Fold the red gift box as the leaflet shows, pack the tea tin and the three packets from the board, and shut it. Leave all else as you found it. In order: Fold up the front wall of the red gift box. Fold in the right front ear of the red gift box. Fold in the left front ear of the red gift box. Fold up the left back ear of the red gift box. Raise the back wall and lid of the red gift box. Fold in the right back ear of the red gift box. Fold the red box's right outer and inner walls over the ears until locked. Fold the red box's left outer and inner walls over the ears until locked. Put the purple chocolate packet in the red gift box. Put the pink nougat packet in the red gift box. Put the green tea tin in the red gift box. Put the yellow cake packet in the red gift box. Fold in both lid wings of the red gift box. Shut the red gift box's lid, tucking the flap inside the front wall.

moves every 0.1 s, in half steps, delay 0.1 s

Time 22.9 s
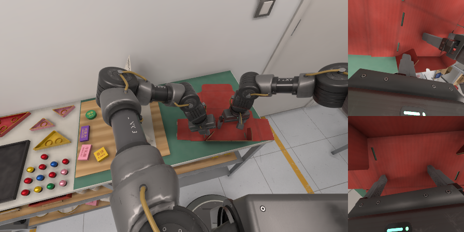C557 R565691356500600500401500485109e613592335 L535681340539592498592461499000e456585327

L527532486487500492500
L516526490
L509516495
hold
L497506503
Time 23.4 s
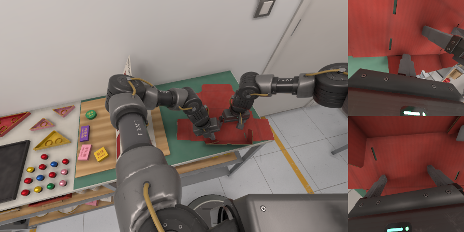C557 R565691356500600500401500485109e613592335 L541687337544589490590456502000e460592327

L488494513501500502500
L473478526506500506500
L456466530522500514500
L438470522540500522500e471448495
L429484533537500527500
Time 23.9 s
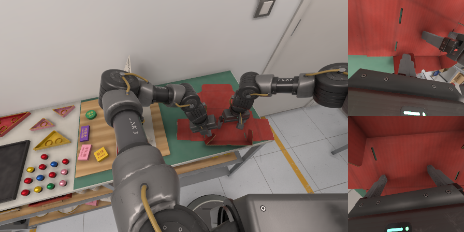C557 R565691356500600500401500485109e613592335 L534681340538593500593462498000e457587327

L433502562515498524500
L438520590495498523500
L444526605489498523500
L451524606488498521500
L455522607490498520500
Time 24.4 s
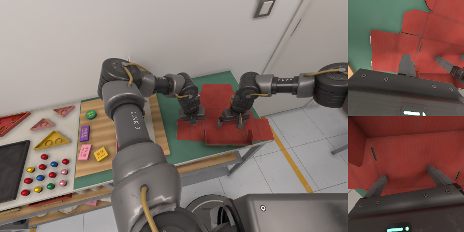C557 R565691356500600500401500485109e613592335 L518683358517598508599483496000e460580329

L462524598490500520500
L472528578491500522500
L484524550493498517500
L494514525497498510500
L497508510
